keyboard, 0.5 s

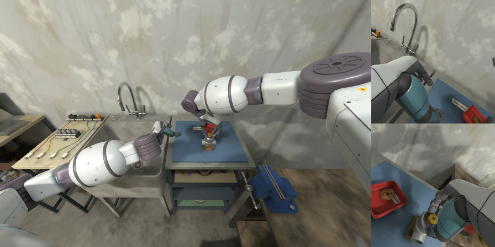R 145 514 550, -1 100 -1, 100 1 -5, 29, tips 21 33 153, 34 82 155, 9 82 155. L -67 463 522, 63 57 54, 66 -1 -76, 45, tips 21 -13 153, 21 -103 155, 9 -55 92. Camera 654, 0 62 78, 100 0 0

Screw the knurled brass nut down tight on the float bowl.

R> d1 r1 s1 i1 q56 x1 L> x1
